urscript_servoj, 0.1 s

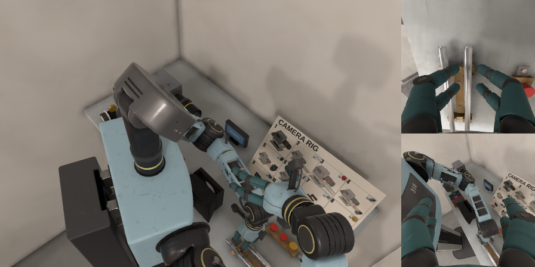R joints 46 59 0 138 128 -81 95, 282 -108 494, 4 84 -54, 96 -18 -22, 112, tips 19 -66 131, 19 66 131, -19 66 131, -19 -66 131. L joints 48 1 -86 89 -128 91 106, 306 -95 46, -7 -2 -100, 94 34 -7, 27, tips 19 22 131, 19 -22 131, -19 -22 131, -19 22 131. Torso joints 828. Base. Camera 19 -397 1113, 23 58 -78, 93 -36 0
servoj([0.8024, 1.0347, -0.0087, 2.4132, 2.2365, -1.4170, 1.6599]) # right
rq_move(0) # right
set_thumb([0.019, -0.066, 0.131]) # right
set_index([0.019, 0.066, 0.131]) # right
set_middle([-0.019, 0.066, 0.131]) # right
set_ring([-0.019, -0.066, 0.131]) # right
servoj([0.8451, 0.0181, -1.5006, 1.5572, -2.2308, 1.5869, 1.8459]) # left
rq_move(193) # left
set_thumb([0.019, 0.022, 0.131]) # left
set_index([0.019, -0.022, 0.131]) # left
set_middle([-0.019, -0.022, 0.131]) # left
set_ring([-0.019, 0.022, 0.131]) # left
set_torso([0.828])
set_base([0.000, 0.000, 0.0000])

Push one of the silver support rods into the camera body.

servoj([0.8236, 0.0155, -1.5240, 1.5179, -2.2535, 1.5408, 1.8321]) # left
rq_move(192) # left
set_ring([-0.019, 0.023, 0.131]) # left
set_base([0.000, 0.000, -0.0001])
